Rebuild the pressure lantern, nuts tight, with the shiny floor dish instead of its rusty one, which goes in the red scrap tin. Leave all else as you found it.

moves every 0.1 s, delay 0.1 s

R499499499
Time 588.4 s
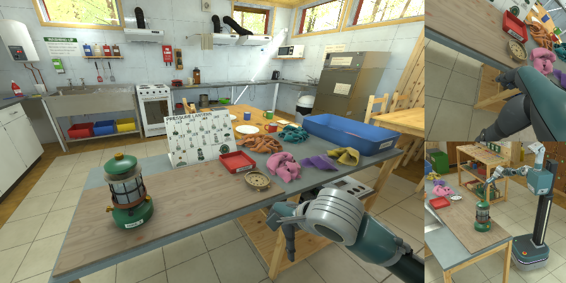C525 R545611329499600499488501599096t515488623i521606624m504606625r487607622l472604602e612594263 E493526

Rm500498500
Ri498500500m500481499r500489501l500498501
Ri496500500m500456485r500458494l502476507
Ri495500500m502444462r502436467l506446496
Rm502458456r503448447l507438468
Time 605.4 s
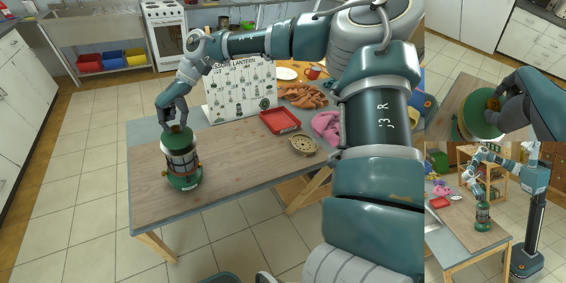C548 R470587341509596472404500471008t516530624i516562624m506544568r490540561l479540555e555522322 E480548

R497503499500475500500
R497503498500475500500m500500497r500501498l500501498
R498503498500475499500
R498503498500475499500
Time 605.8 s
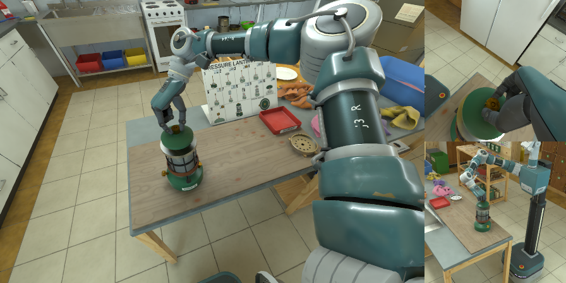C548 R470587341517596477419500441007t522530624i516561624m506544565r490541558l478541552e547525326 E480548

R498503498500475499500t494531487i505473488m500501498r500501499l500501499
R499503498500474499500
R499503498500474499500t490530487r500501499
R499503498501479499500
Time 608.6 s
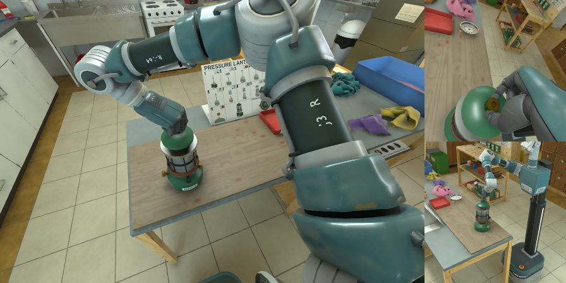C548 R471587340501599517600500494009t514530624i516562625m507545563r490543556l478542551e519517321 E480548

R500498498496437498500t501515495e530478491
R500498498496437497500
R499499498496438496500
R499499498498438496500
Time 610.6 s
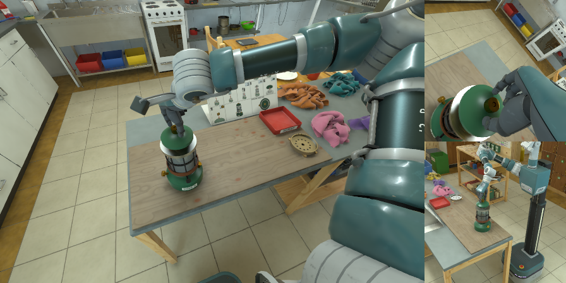C548 R470586341500600500438500579033t514514626i518583628m506541580r490542557l478542551e567520318 E480548

Rt501479497i505518497m501556534r500499508l501498505
Rm501544513
Rm501523500
Rm500509499r500500502l500500502
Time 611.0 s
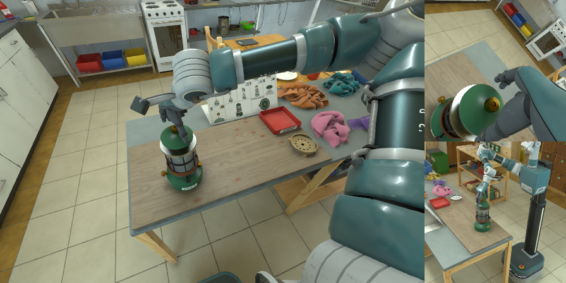C548 R470586341500600500438500579096t515488623i523605624m506601626r490541565l478540557e567520318 E480548

R500499498500503500500t500503501i500493501m500496499l501499503
R500499498500514500500t500509501i500487501m500488500
R499500498500528500500t500511501i500485501m500488500
R498500498500544500500t500512500i500488500m500488500e460481504
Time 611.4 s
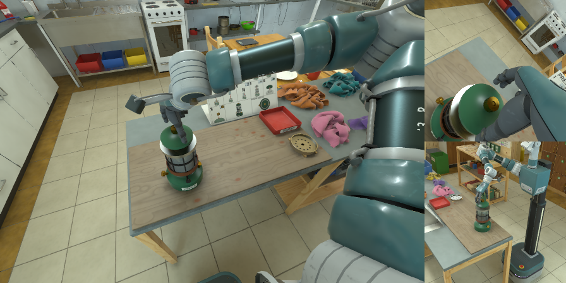C548 R470586341500600500449500586088t515494624i523595625m506598625r490541566l479539559e565519318 E480548

R498500498500555500500t500511500i500488500m500488500
R498499498500561500500t500512500i500488500m500488500
R498499498500562500500t500514500i500488500m500488500e440489502
R499499498500561499500t500512500i500488500m500488500
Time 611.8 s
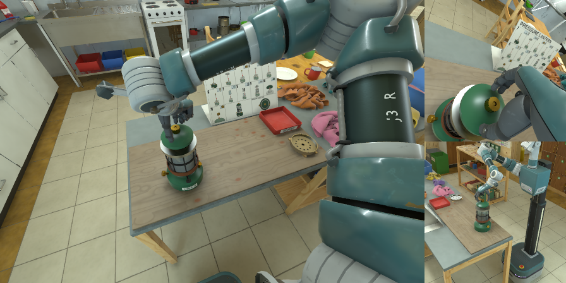C548 R470586341499600499523501597059t515508624i523580625m506583625r490541566l479539560e547512320 E480548

R499500499500561499500t500511500i500495500m500489500
R499500499500561500500t500509500i500496500m500495500e457509502
R499500499500561500500t500503500i500498500m500496500
R499500499499561500500t500503500
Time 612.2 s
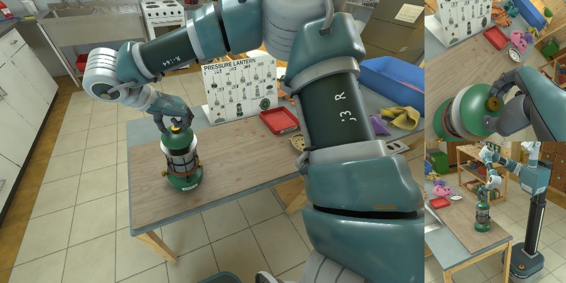C548 R470586341499600501589500545036t515521624i523572625m506572625r490541566l479539560e527512320 E480548

R499500499499561500500i500498500m500497500e479516504
R499500500499561500500t499500500i501500500m500499500
R499500499500561500500t500501500
R500500499500561500500m500501500
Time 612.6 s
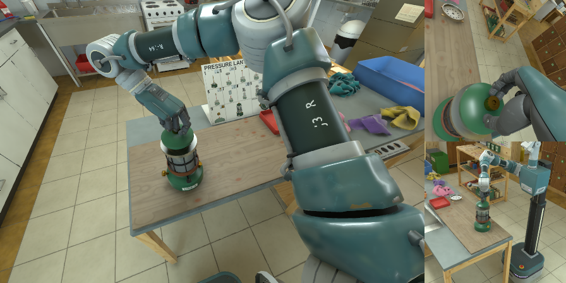C548 R470586341500600500592500461032t515522624i524570625m506569625r490541566l479539560e519518321 E480548

R501500500500560501500e516508507
R502500500500560501500i499500500
R501499499500561501500
R501499499500561501500
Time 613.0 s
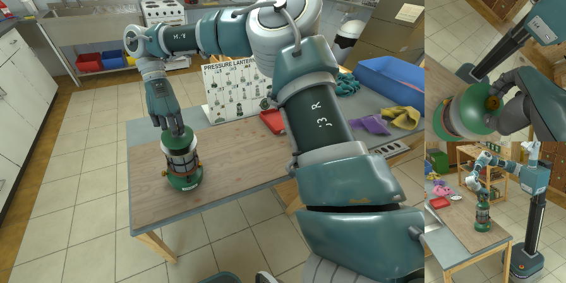C548 R470586341500600500540500409032t515523624i524570625m506570625r490541566l479539560e525521324 E480548

R501500499500561501500e551498500
R501500498500561501500
R501500498500561501500e558497491
R500499498501561501500
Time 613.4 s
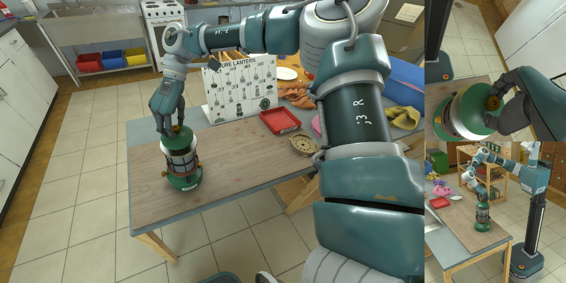C548 R470587341501600500447500415032t515523624i523570625m506570625r490541566l479539560e544520323 E480548

R499499497501557501500t500504500i500496500m500496500e544485480
R499498497501547502500t500510500i500491500m500490500e533489483
R499499497501533502500t500503500i500499500m500499500e524497489
R499499498501517501500i500499500m500499500
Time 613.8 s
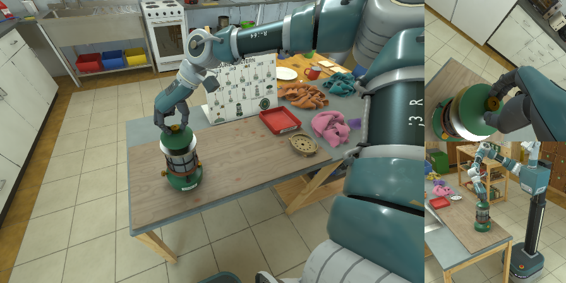C548 R470586341500600499404500474021t515529625i523565626m506564626r490541566l479539560e561515317 E480548

Rt500499500i500495500m500496500
Ri500495500m500495500
Ri500494500m500494500
Rt501506499i500498499m500499499
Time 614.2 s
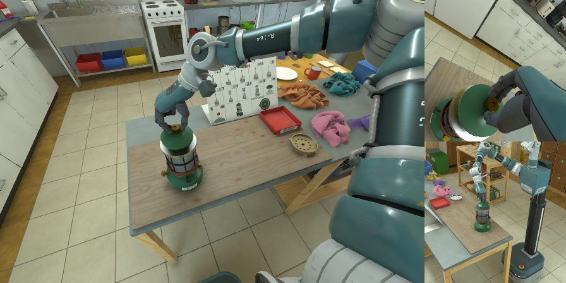C548 R470586341500600500402500483020t515527625i524563626m506562626r490541566l479539560e564514315 E480548

Rt501512497i499496498m500497498r500500497l500500498
R500500499500496500500t502517495i499493497m500494496
R500500499500485500500r500500497l501500497
R499500499500472500500i499491498m500492497r500500497l501501497
R499500499501456499500t501514496i499491497
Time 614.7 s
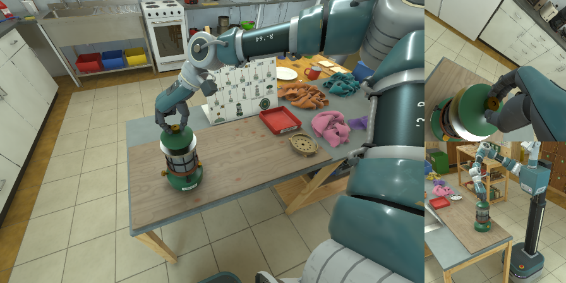C548 R470586341500600500403500474017t515531624i524563625m506562625r490540563l479539557e564516317 E480548

R499499499501445499500t500514496r500500497l500500498
R499500499500440499500i498490497r500500497l500500498
R499500499500439499500
R499500499500439499500m499493497r500501497l500501498
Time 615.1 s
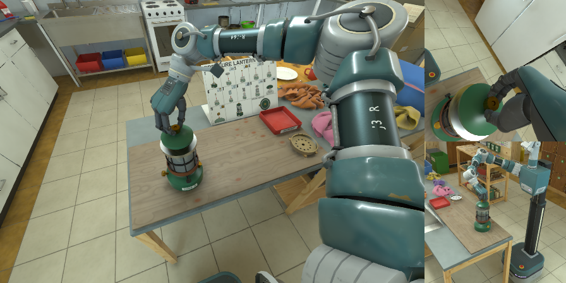C548 R470586341500600501444500417016t516531624i524563625m507562625r490540560l479540554e551526325 E480548

R499500499500439499500e447506504
R499499499501439499500
R499500499501439499500r500501498l500501498e455491494
R499500498501439498500
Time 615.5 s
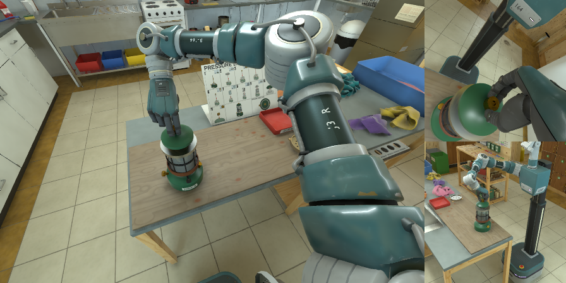C548 R470586341499600500516500401016t516531624i524563626m506562625r490541558l478540552e531529327 E480548

R499499498502439498500e474486491
R499499499502439499500r500502499e483479489
R499499499501438499500e493475488
R499499499501438499500
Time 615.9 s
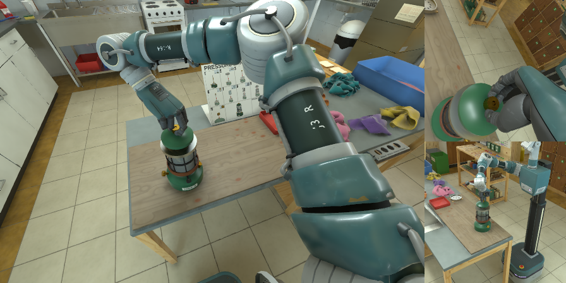C548 R470586341499600499591500458016t515531624i523563626m506561625r490542556l478541551e520523324 E480548

R499499499501438500500e513481493
R499499499502439501500e520474489
R499499499502439500500
R499499498501438500500
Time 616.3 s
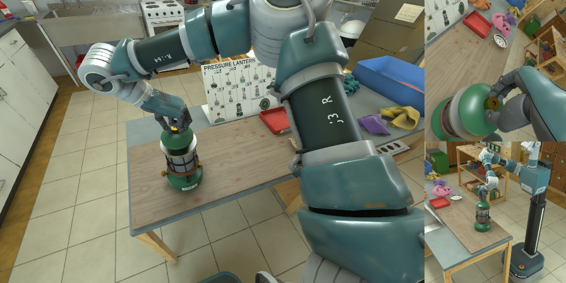C548 R470586341500600499591500542016t515531624i523563626m506561625r490543556l478541551e524514320 E480548

R499499499500438500500
R499499499500439500500
R499499498501439500500
R499499499501439500500
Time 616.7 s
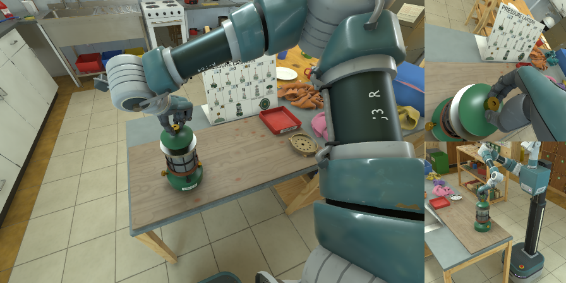C548 R470586341500600499527501596016t514531624i523562625m506561625r490543556l478541551e542512320 E480548

R499499499501442500500t500509497i499494498m500496498e558521495
R499499499500453500500t500502500i500499500m500499500
R499499499500467500500t500499500i500501500m500501500
R499499498500483501500t500499500i500502500m500502500
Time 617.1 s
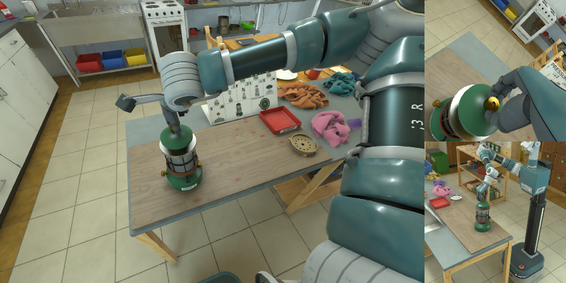C548 R470586341501600500450500587017t514530624i523563626m506561625r490543556l478541551e563519318 E480548

Rt500499500i500502500m500503500
Rt500498500i500503500m500503500
Rt500494500i500506500m500506500r500499502l500499501
Rt501495500m500506500r500496504l501498505
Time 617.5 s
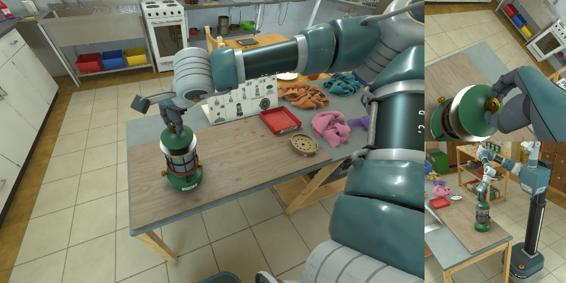C548 R470586341500600500438500578022t514528624i523565626m506564625r490543556l478541551e568521318 E480548

Rt501497500r500499505l500499504
R501501499r500499503l500499503
Rr500501504l500499504
Rl501499504
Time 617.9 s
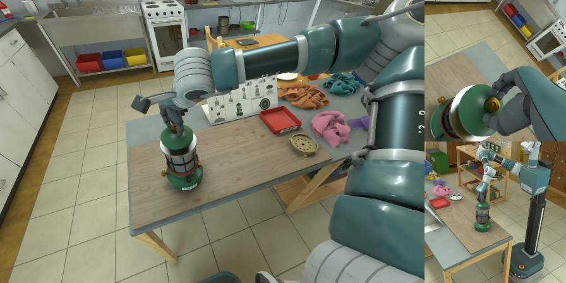C548 R470586341500600500438500578032t515523624i523570626m506570625r490541560l478540555e568522318 E480548

Rr499501503l501500504
Rr500500502
hold
R499499498500509500500r500499501
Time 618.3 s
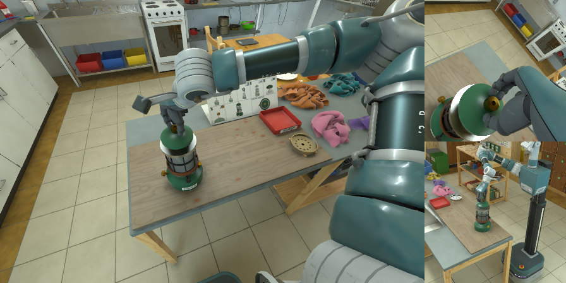C548 R470586341500600500438500578032t515523624i523570626m506570625r490542564l479539559e568522318 E480548

R499499498500521500500r500499501
R498499498500537499500e468482504
R498500498500550499500r500499501
R497499498501558500500
